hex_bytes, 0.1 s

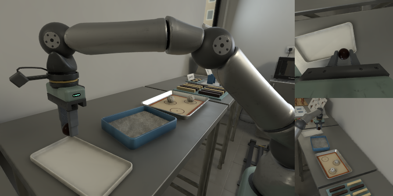R -201 217 382, 0 100 0, -78 0 63, 35. Base. Camera 1183, 1 30 95, 100 -4 0

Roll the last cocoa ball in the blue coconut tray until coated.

71C7DE783800800800AF3800800800
